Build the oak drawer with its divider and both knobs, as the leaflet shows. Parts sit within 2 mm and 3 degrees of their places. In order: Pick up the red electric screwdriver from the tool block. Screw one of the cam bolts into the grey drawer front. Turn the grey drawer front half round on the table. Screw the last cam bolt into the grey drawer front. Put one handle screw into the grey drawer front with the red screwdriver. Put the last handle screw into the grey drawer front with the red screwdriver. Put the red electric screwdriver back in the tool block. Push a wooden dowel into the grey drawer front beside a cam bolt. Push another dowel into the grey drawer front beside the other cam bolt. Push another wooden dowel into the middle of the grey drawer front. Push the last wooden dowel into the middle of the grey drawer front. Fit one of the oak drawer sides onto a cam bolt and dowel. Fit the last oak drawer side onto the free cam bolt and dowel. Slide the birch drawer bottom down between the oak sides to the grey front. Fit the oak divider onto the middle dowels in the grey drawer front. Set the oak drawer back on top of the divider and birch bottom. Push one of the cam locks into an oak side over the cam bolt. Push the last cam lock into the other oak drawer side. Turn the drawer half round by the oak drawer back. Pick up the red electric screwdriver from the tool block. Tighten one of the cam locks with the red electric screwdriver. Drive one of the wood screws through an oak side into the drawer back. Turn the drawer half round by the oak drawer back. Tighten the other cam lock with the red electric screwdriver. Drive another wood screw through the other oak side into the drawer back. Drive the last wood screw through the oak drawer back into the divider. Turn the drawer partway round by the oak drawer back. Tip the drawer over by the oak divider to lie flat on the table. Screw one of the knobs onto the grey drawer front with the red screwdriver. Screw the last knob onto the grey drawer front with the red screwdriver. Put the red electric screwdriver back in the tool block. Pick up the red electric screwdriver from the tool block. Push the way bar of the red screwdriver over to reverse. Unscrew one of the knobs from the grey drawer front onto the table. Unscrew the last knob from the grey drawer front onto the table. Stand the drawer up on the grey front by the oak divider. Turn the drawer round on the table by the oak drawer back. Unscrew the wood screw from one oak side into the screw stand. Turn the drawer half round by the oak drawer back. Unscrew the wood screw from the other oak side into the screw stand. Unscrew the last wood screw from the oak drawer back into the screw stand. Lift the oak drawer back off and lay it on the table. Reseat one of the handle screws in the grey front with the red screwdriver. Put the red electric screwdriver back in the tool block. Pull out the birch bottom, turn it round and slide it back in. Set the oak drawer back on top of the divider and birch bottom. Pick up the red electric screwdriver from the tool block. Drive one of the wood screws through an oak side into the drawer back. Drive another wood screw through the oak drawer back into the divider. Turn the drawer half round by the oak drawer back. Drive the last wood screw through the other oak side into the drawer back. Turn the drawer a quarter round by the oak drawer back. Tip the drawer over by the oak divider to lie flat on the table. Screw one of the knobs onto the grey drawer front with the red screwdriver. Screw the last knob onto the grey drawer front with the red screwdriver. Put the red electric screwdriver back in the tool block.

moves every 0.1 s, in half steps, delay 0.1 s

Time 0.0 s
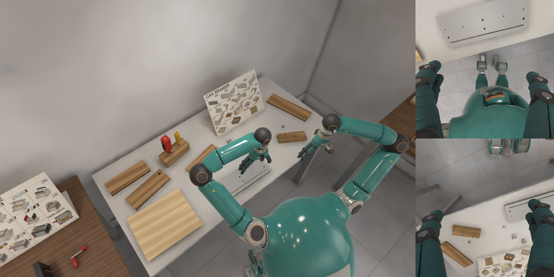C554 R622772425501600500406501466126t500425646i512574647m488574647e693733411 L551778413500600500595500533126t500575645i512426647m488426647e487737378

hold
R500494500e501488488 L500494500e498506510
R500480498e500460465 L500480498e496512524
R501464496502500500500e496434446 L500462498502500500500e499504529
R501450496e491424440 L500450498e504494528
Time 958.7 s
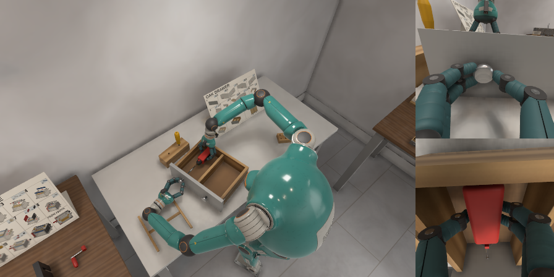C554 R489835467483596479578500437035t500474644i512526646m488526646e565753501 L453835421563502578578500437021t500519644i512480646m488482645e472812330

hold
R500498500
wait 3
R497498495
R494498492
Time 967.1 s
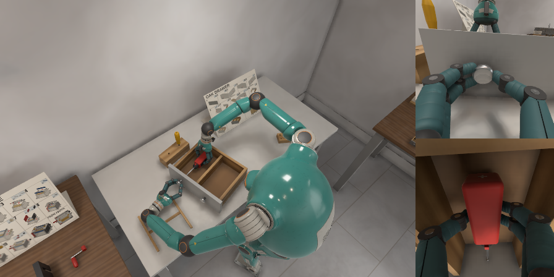C554 R484836461485597480577499437035t500474644i512526646m488526646e559754497 L451835419562502578578500438020t500518643i512480645m488482645e471811329

R491494486
R491494486
R493494486
hold
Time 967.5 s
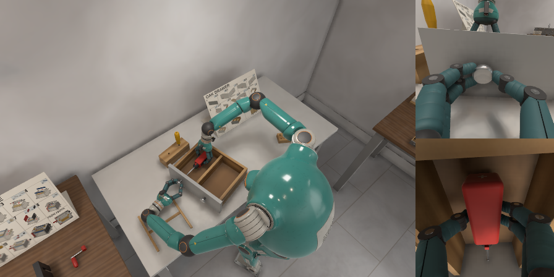C554 R485836461484597480577499437035t500474644i512526646m488526646e559754497 L452835419562502578578500438020t500518643i512480645m488482645e472811330

R493494486
hold
R493494488
hold
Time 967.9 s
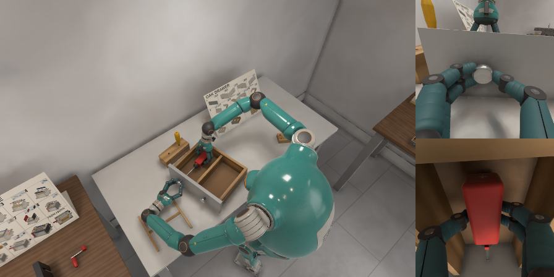C554 R485836462484597480577499437035t500474644i512526646m488526646e560754498 L452835419562502578578500438020t500518643i512480645m488482645e472811330

hold
hold
hold
hold
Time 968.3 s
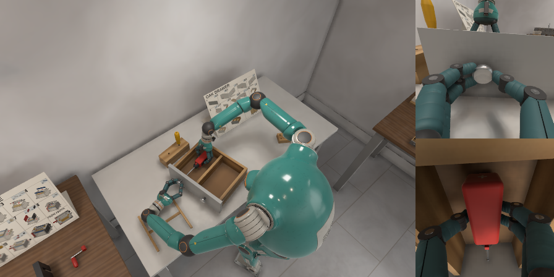C554 R485836462484597480578499437035t500474644i512526646m488526646e560754498 L452835420563502578578500437020t500518643i512480645m488482645e472811330

R493494488
hold
hold
R495494486
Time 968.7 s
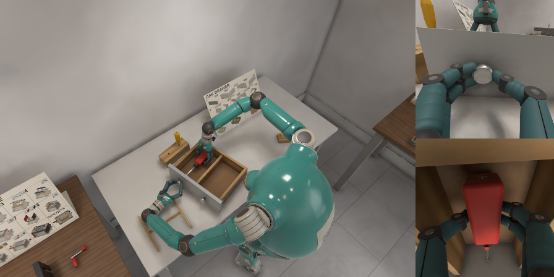C554 R485836462484597480577499437035t500474644i512526646m488526646e560754498 L452835420563502578578500437020t500518643i512480645m488482645e472811330

hold
hold
R493494488
hold
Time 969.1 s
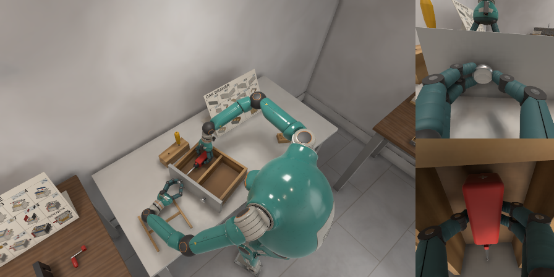C554 R485836462484597480577499436035t500474644i512526646m488526646e560754498 L452835420563502578578500437020t500518643i512480645m488482645e472811330

hold
hold
hold
hold
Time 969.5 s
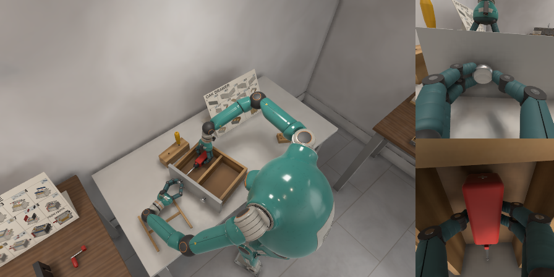C554 R485836462484597480577499437035t500474644i512526646m488526646e560754498 L452835420563502578578500437020t500518643i512480645m488482645e472811330

hold
hold
hold
hold
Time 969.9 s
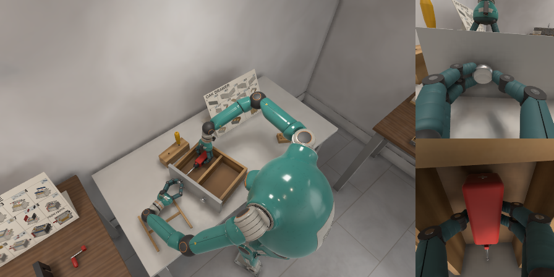C554 R485836462484597480577499437035t500474644i512526646m488526646e560754498 L452835420563502578578500437020t500518643i512480645m488482645e472811330

hold
hold
hold
hold
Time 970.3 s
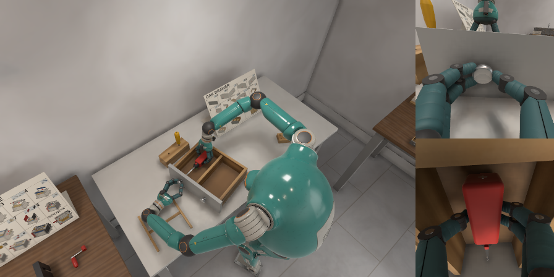C554 R485836462484597480577499437035t500474644i512526646m488526646e560754498 L452835420563502578578500437020t500518643i512480645m488482645e472811330

hold
hold
hold
hold
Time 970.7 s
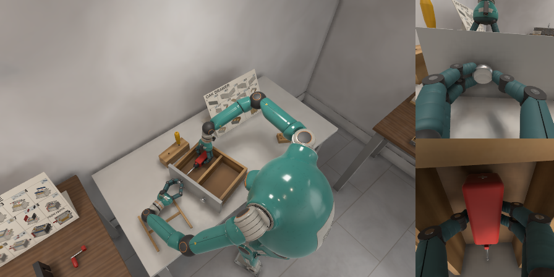C554 R485836462484597480577499437035t500474644i512526646m488526646e560754498 L452835420563502578578500437020t500518643i512480645m488482645e472811330

hold
hold
hold
hold
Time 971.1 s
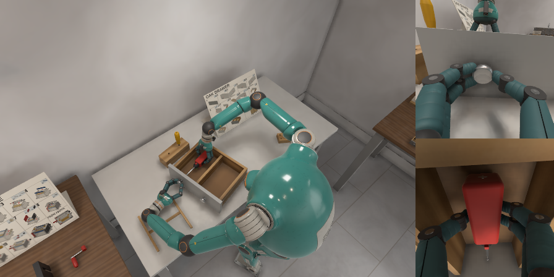C554 R485836462484597480577499437035t500474644i512526646m488526646e560754498 L452835420563502578578500437020t500518643i512480645m488482645e472811330

hold
hold
hold
R494494488 L508498510
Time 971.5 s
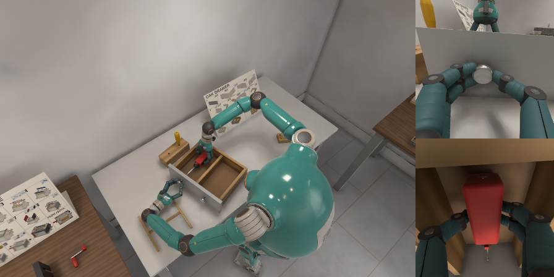C554 R485836462484597480577499437035t500474644i512526646m488526646e560754498 L452835420563502578578500437020t500518643i512480645m488482645e472811330

R496494491
L506498508
R497496493 L505498505
R499496496 L503498503
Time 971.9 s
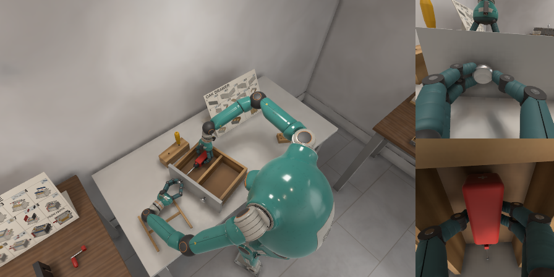C554 R485836462484597480577500437035t500474644i512526646m488526646e560754498 L452835420563502578578500437020t500518643i512480645m488482645e472811330

R500496498 L500498500
R502498499 L494498492
L487498485
L481498477t500472486i500525491m500522491
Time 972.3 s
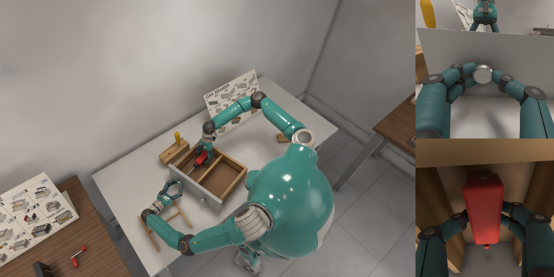C554 R485835462483596479578500437035t500474644i512526646m488526646e561754498 L452835419563502578578500437020t500518643i512480645m488482645e471811330

R501498502 L476496472t500477490i500520493m500518493
L478496472
R502496500 L481498477i500521492
R502492500 L489500487
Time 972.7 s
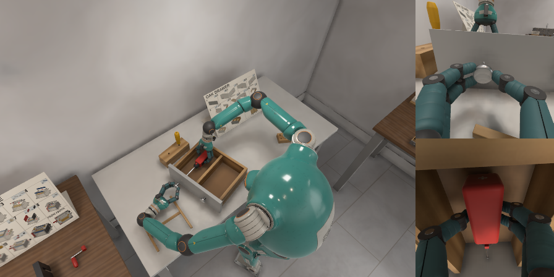C554 R486836462483596479578500437035t500474644i512526646m488526646e561754499 L447835414563502578578500437020t500518644i512479646m488482646e470809330

R501490502
R501488502
R501488502
R503486503
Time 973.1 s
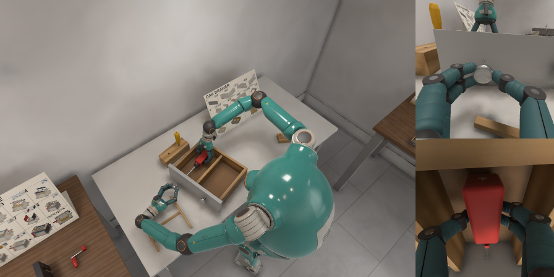C554 R486835462483596479578500437035t500474644i512526646m488526646e561753499 L445835412563502578578500437020t500518644i512479646m488482646e469809330

R503482503
R505474505
R505468505
R503476505
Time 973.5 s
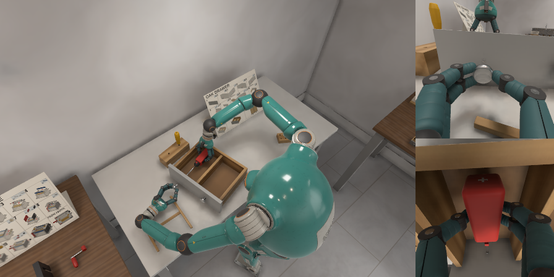C554 R487831463484596479578500437035t500474644i512526646m488526646e562751499 L445835412563502578578500437020t500518644i512479646m488482646e469809330

hold
hold
hold
hold
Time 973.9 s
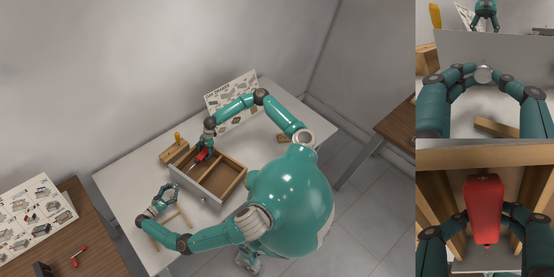C554 R487828464483596479578500437035t500474644i512526646m488526646e563750500 L445835412563502578578500437020t500518644i512479646m488482646e469809330

R500486500m500464483 L492500498492500506500
R500470498 L481502495482500514500
R503446497 L467502492472500524500
R512432491 L455504490460500532500
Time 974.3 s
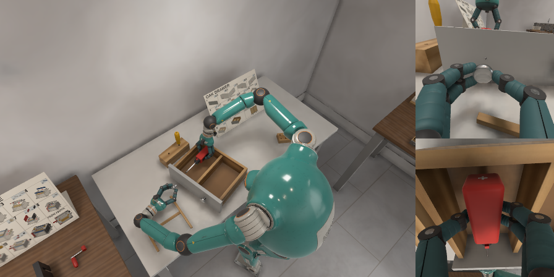C554 R487826464483596479578500437035t500474644i512526646m488526646e564748500 L444835412563507577578500437020t500518644i512479646m488482646e468806329

R530424478 L449504488454500539500
R547428464 L449504490452500540500e467434492
R565442450502500499500 L448504492452500540500e469432501
R576460440 L447504492449500542500
